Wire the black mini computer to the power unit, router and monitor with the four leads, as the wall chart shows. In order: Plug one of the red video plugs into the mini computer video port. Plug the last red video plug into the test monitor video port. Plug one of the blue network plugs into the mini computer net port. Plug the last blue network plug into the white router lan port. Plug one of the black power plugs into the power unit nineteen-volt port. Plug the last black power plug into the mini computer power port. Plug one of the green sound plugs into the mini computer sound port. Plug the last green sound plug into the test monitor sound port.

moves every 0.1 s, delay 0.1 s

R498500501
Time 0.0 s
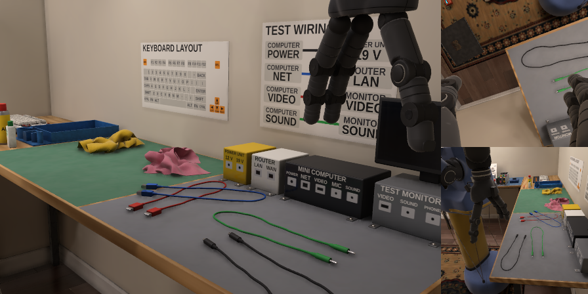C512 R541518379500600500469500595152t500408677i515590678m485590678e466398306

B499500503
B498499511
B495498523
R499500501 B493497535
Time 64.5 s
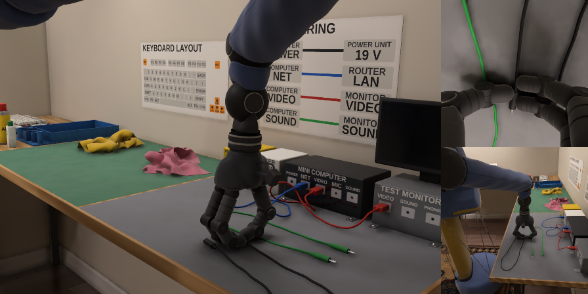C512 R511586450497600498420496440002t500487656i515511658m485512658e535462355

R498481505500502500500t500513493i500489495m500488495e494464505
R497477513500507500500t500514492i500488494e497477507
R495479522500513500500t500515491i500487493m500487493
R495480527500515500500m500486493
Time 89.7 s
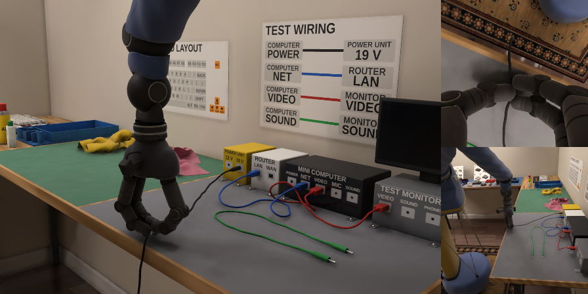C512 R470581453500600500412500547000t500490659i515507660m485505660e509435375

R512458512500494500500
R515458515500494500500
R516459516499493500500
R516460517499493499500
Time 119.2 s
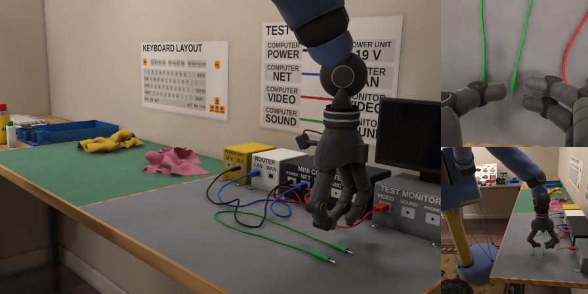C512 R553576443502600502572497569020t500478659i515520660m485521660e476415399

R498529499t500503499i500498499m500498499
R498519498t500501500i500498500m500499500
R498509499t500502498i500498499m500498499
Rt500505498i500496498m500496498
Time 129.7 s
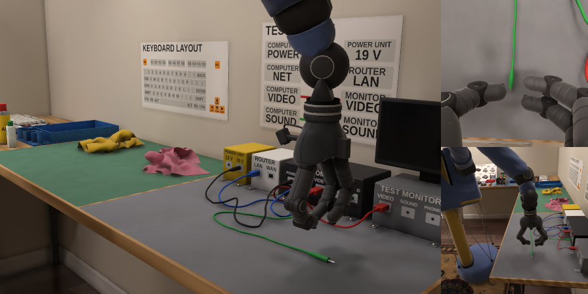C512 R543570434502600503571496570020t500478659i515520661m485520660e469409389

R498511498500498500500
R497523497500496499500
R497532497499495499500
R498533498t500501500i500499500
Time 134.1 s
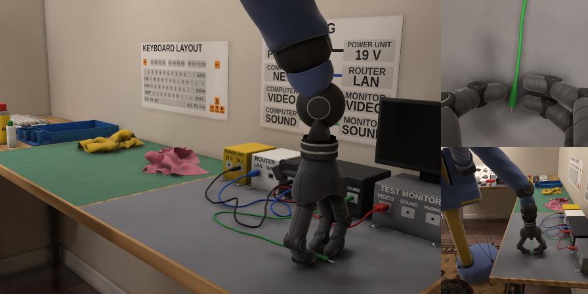C512 R542586433502600502567497574020t500478658i515520660m485520660e475419391

R497506499500501499500t500501501i500498500m500498500
R497506499t500503500i500497499m500497499
Rt500508497i500493497m500493497
Rt500511495i500491495m500491495
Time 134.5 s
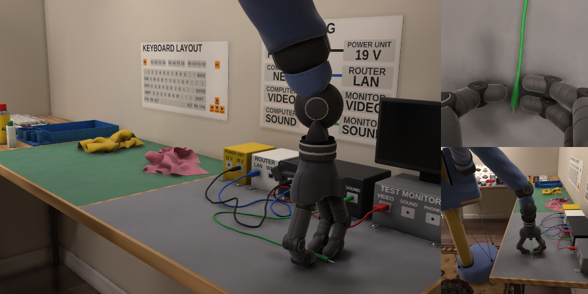C512 R542586433503600502568497574016t500480657i515519659m485518659e475419390

Rt500510496i500492496m500492496
R499503500t500507498i500494498m500494498
Rt500506499i500495500m500494499
Rt500506498i500494499
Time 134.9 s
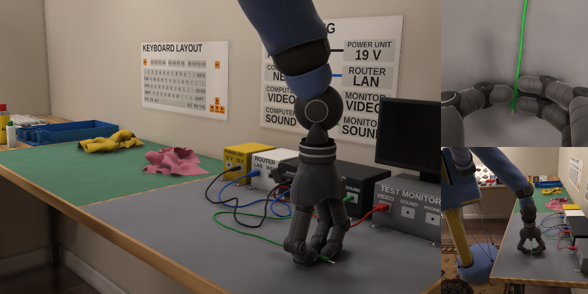C512 R542587433503600502568497574003t500487654i515513656m485513656e475419390

Rt500507498i500493499m500493499
Rt500508497i500493498m500492498
Ri500493498
Rt500511495i500491496m500490496
R499501499t500515492i500487494m500486494
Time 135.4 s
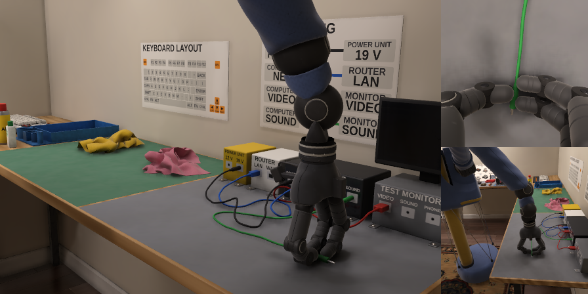C512 R542587433503600502568496574002t500488655i515512657m485512658e475419390

R499498499t500516491i500486493m500486493
R499494500t500517490i500486493m500485493
R499489500500499500500i500485492m500484492
R501480501501492499500t500518489
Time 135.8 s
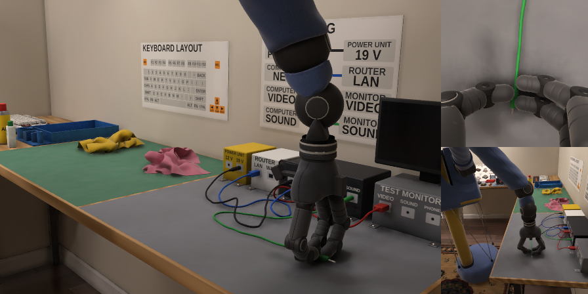C512 R542585433503600502567496574000t500488657i515511658m485511659e475418390

R504474502502483499500t500518488i500485492
R510473504503475499500
R516476505504471499500
R521482507504470499500t500519487i500484491m500483490
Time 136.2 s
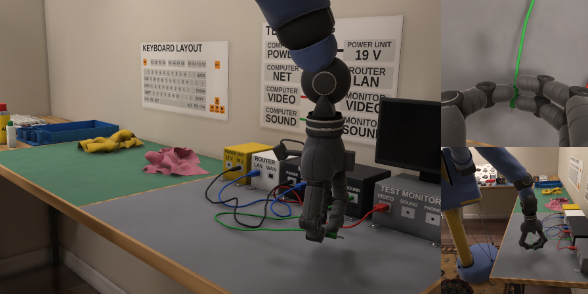C512 R545575434503600506545493589000t500488657i515510659m485511659e471412391

R524486509504470499500e505498516
R526492510504470499500e510504520
R527495510505469499500e513509521
R528499510505469500500
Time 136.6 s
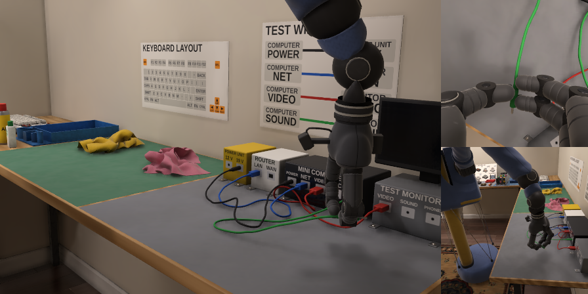C512 R556570438500599513503487599000t500489658i515510659m485511660e472410397

R528500510504470500500
R528503511504470501500
R527505511504470501500
R526509512504470502500
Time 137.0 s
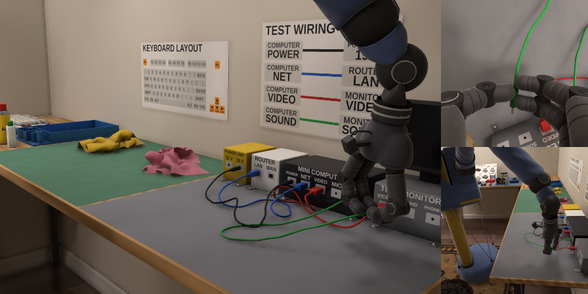C512 R568570443491598517460481590000t500489658i515510659m485511660e479416407

R524511512503471502500e523538524
R519513512502478501500e520537518
R515512512502488500500e515529517
R510508508501495500500e510521514
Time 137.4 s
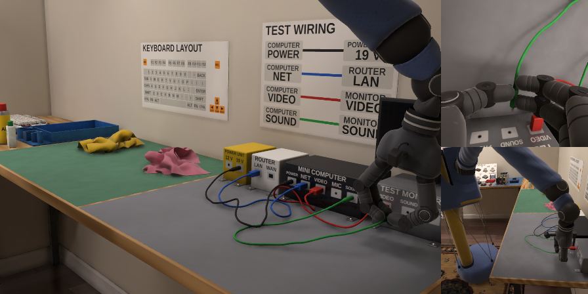C512 R578575448482597516432476569000t500489658i515510659m485511660e488429417

R506505506
hold
hold
R499500500
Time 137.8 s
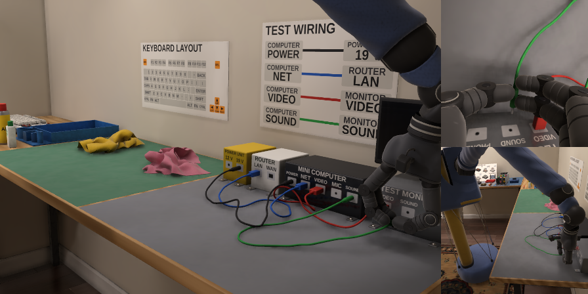C512 R580577450482597516430475567000t500489658i515510659m485511660e490434420

hold
hold
R500499501
R502498502
R503497503
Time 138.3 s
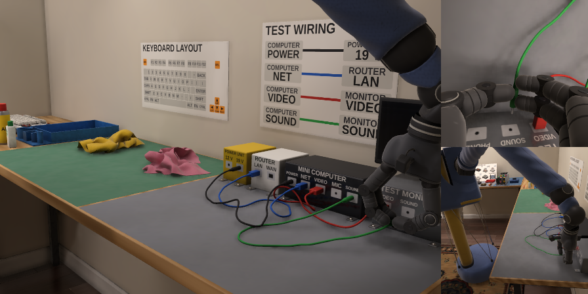C512 R581577450482597516430476567000t500489658i515510659m485511659e491434420

R503497503
R502498503
R503498503500501499500
R503497503
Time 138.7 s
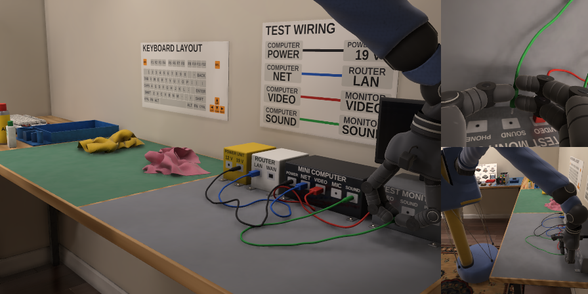C512 R582577452482597516430476567000t500489658i515510659m485511659e491435422

R503498503
R502499503
R502500503
R503500503
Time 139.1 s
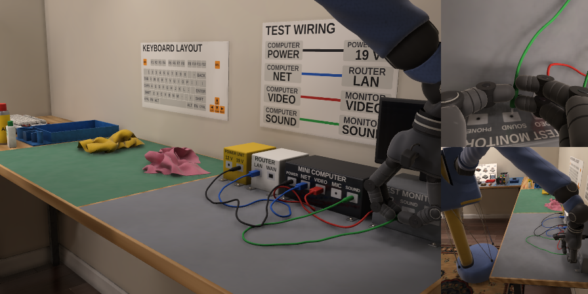C512 R584576454483597516431476568000t500489658i515510659m485511659e491436423

R503499504500500500500
R503499503e505514504
R503499503
R504500504
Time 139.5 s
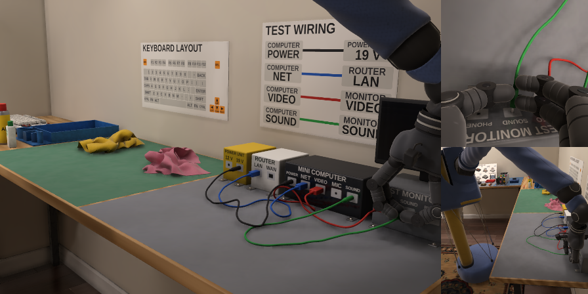C512 R586576455482597516431476568000t500489658i515510659m485512660e492438424

R504500504
R504499505
R505499506
R506499506e506514508
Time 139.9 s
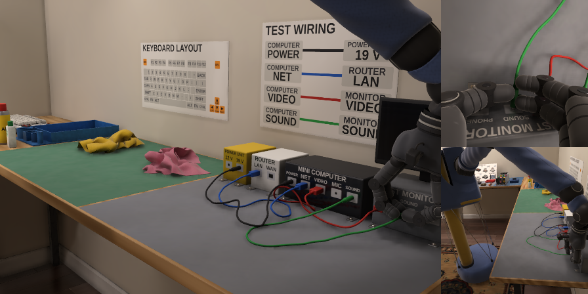C512 R587576456482597516431476568000t500489658i515510660m485512660e493440425

R506500506e505514506
R507499507e505513508
R509499508e505513511
R509500509
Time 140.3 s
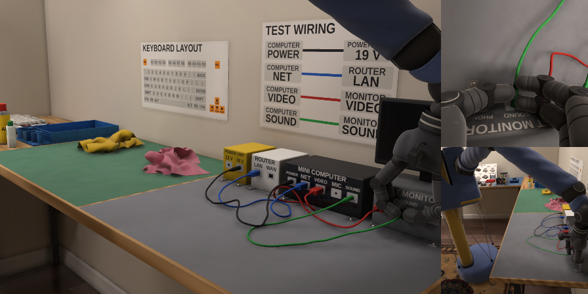C512 R588576457482597516431476568000t500489658i515511660m485512660e494442425

R499500500
hold
hold
hold
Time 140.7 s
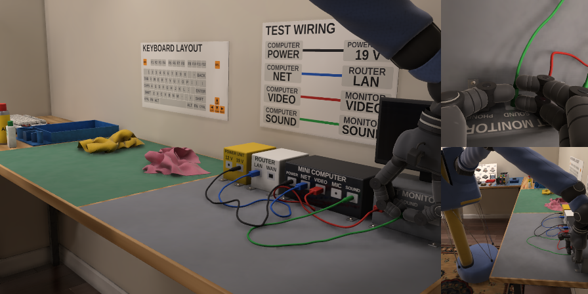C512 R588576457483597516431476568000t500489658i515511660m485512660e494442424

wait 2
R499499502t500517488i500484491m500483491
R498499501t500509493i500492495m500491495
Rt500497499i500502499m500501499
R498500500t500492501i500507500m500506500
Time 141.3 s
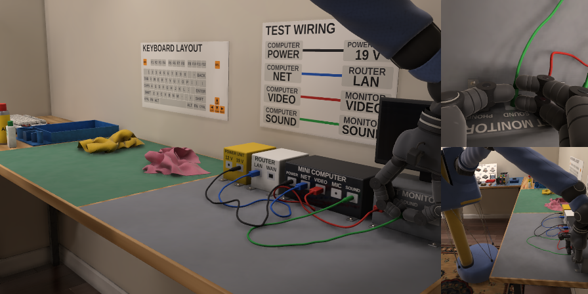C512 R588576457483597516431476568000t500489658i515511660m485512660e493441424

R498500499t500492501i500508501m500507501
Ri500506501m500507501
R497497498t500498500i500502500m500505501
R497495498
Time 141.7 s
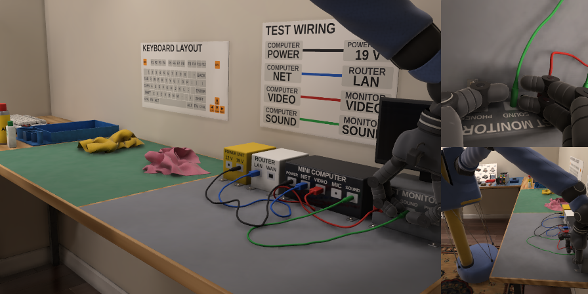C512 R588576457482597516431476568014t500481659i515518660m485517660e493441424

R498488496t500501500m500499500
R497482496
R492479498501500498500m500498500e493482496
R486481501502501496500e489475490
